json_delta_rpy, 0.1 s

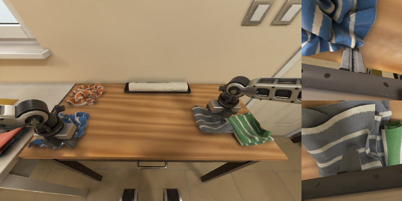R 421 -312 814, 1 -1 -100, -1 -100 1, 0. L 302 330 813, 0 0 -100, 0 -100 0, 2. Base. Head 0 46. Camera 120 0 1260, 70 0 -72, 0 -100 0

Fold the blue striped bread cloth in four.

{"right": {"position": {"x": 0.5, "y": -1.0, "z": -0.9}}, "left": {"position": {"x": 0.0, "y": 0.6, "z": 1.0}}}
